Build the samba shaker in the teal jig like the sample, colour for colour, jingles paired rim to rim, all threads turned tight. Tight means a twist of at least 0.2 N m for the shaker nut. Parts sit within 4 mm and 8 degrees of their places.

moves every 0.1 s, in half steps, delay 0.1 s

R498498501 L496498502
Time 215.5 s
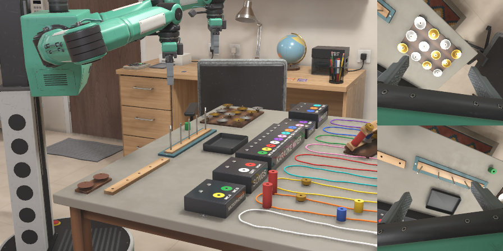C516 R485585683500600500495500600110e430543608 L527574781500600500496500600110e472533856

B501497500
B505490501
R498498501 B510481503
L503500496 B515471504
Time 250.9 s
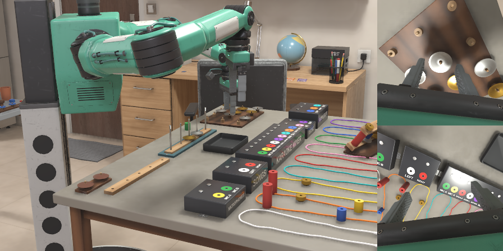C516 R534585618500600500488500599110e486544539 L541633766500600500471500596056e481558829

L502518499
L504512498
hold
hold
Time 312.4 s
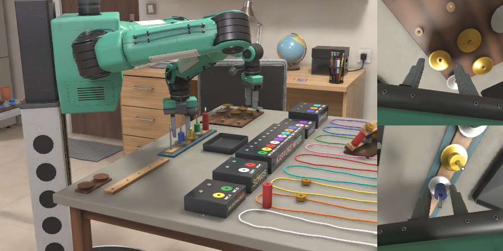C516 R492632680500600500599500512034e532540602 L564630773500600500470500595056e491557821

R502504499
hold
R502496499 L504504498
R504468498 L504516498
R504434498 L502526499
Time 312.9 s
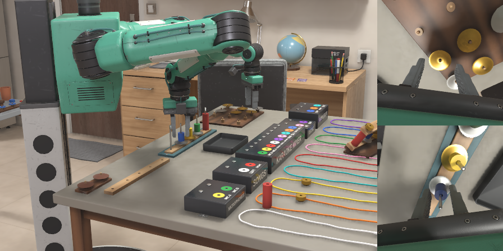C516 R492632680500600500599500512034e532540602 L564630773500600500470500595056e491557821

R507410495e482424492 L502528499
R518404491e474422485 L504524498
R547426477e472444457 L503520497
R577456460 L503514497500500500479
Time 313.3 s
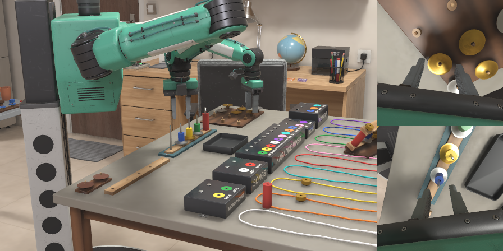C516 R493614679500600500599500512034e527528596 L564635773500600500470500595056e491559820

R597482452501500502500
R603498450 L504504498
R603504450e480504461
R601504452e483500468
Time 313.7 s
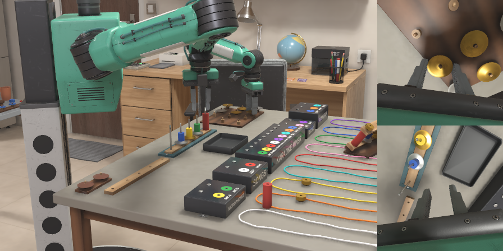C516 R512608670499600500599501512034e520529578 L564636772500600500470500595045e491560820

R601504452e486502476
R599506451e490502485
R582506458
R560504471
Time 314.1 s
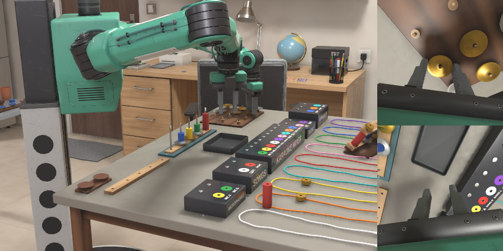C516 R533608660499600500599501512034e515532569 L564636773500600500470500595045e491560820

R533504485
hold
hold
R502502499
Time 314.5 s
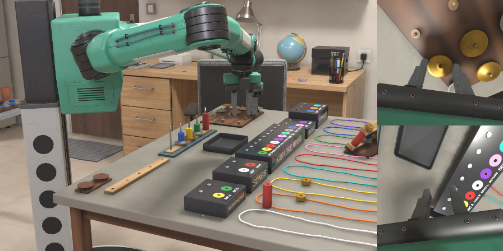C516 R541608656499600500599501512034e515533568 L564636773500600500470500595045e491560820

L502498499
L501468497
Re505490511 L496438491e480462519
L472442462500498500500e480462519
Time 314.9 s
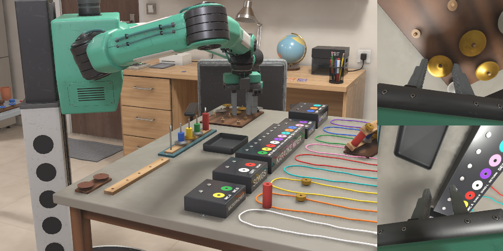C516 R541608656499600500599501512034e515533568 L564634773500600500470500595045e491559821

L447462433501494502500e478474520
L436474418501494502500e486482512
L435478414500494500500e489480509
L432482413500494500500
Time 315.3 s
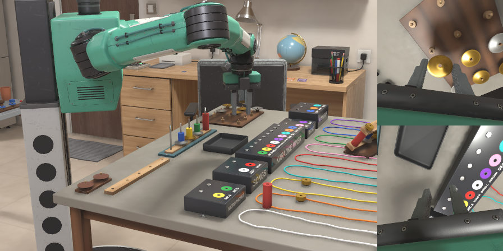C516 R541608656500600500599500512034e515533568 L554623761501600500467500594045e490553821

L433480415499492503500
L433480415499494503500
L433480415498494501500
L433480415500494500500e513478484
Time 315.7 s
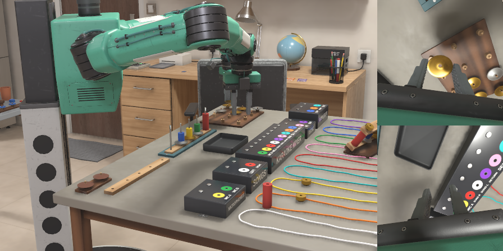C516 R541608656500600500599500512034e515533568 L538618742500600500463500593045e493550818

L433480415501494502500e519474477
L432480413499494503500e521476472
L433482415498492501500
L434490417500494500500
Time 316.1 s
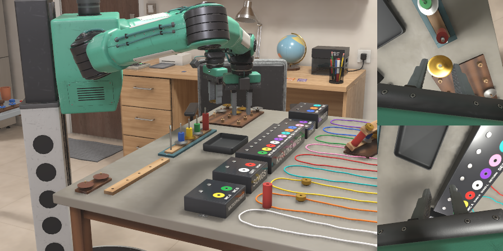C516 R541608656499600500599501512034e515533568 L523613724500600500458500591045e500546810

L437504420501494502500
L453524437
L470536458
L487526479498500501500
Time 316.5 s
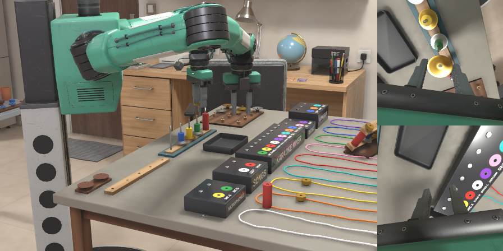C516 R541608656500600500599500512034e515533568 L509613708500600501454500589045e508546797

L498510494
hold
hold
L504510498
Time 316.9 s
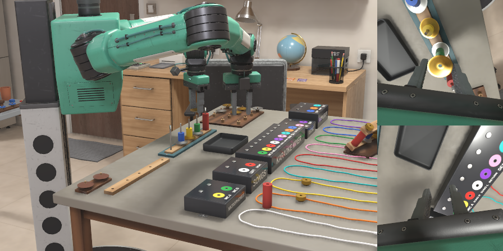C516 R541608656500600500599500512034e515533568 L507616706500600500454500589045e509548796

L502518499
L502520499
L502522499
L502538499
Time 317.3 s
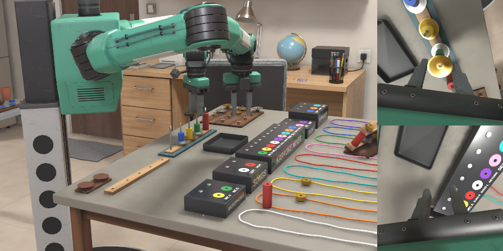C516 R541608656500600500599500512034e515533568 L507619706500600500454500589045e509550795

L502554499
L504542498
L503520497500500500510
L503506497500500500508e494486511
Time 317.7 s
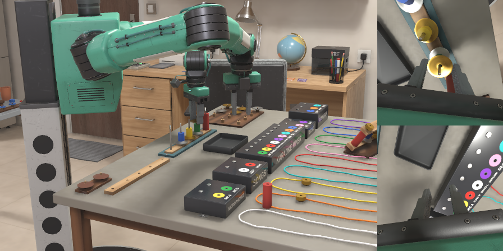C516 R541608656500600500599500512034e515533568 L507627706500600500454500589045e510555795

Le493484514
hold
hold
L502502499
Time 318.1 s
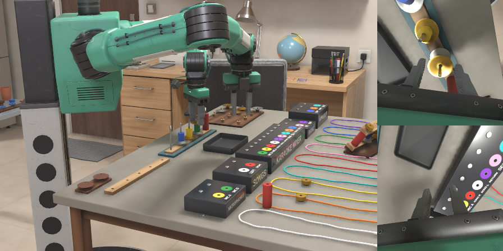C516 R541608656499600500599500512034e515533568 L507628706500600500454500589053e510554795

hold
hold
hold
L505470502
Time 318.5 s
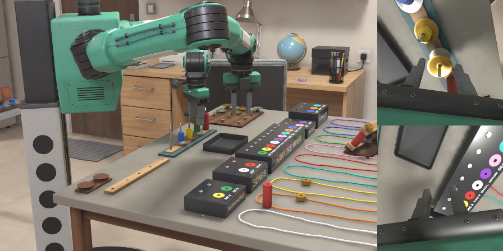C516 R541608656500600500599500512034e515533568 L507628706500600500454500589053e510554795

L511442511500500500503
L527456541500502500500
L543486573500506500500
L551504589500508500500
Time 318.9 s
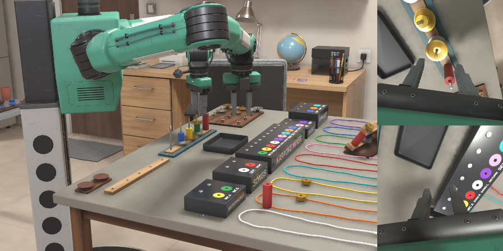C516 R541608656500600500599500512034e515533568 L511619712500600500455501589056e507549800

L554512590501506502500
L554514590501506502500
L554514590502506499500e431496574
L552514591502506499500e436494561
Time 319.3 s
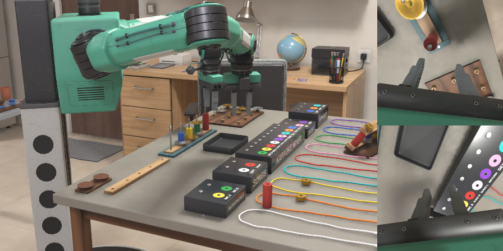C516 R541608656500600500599500512034e515533568 L522621733500600499460501592056e496551815

L553512588500506500500
L554512590500506500500
L552514591502506499500
L554512590502506499500
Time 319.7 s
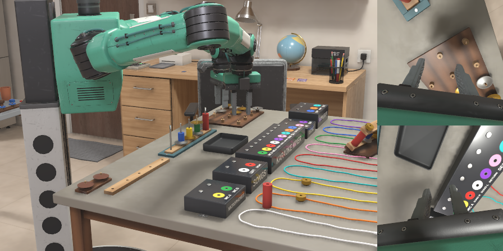C516 R541608656500600500599500512034e515533568 L533623753500600499464501593056e485551825

L554514590502508499500e452498535
L553518588500508500500e456502531
L549522584500506500500e463508526
L539528564e474504517
